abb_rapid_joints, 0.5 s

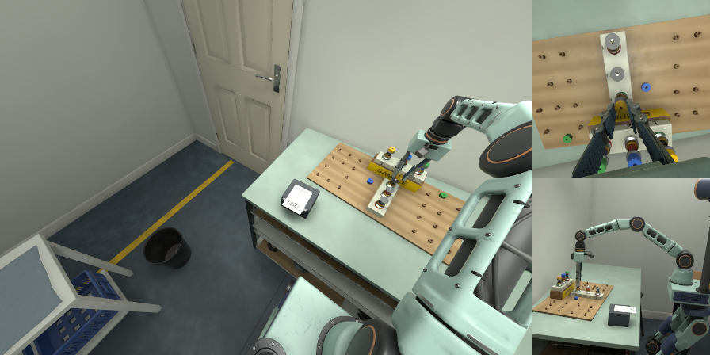R joints 5 55 15 58 -13 68 5, 677 24 119, 0 1 -100, -5 100 1, 25. Torso joints 332. Base. Camera -20 181 672, 50 38 -78, 61 -80 0
MoveAbsJ [5.4,54.8,15.2,58.4,-12.9,68.3,5.4], vmax, fine, tool0;
g_MoveTo 24.8;
Set_torso [332.1];
Set_base [0.0,0.0,0.0];

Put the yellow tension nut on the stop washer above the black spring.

MoveAbsJ [5.4,54.9,15.2,58.8,-12.9,67.7,5.5], vmax, fine, tool0;
g_MoveTo 15.8;
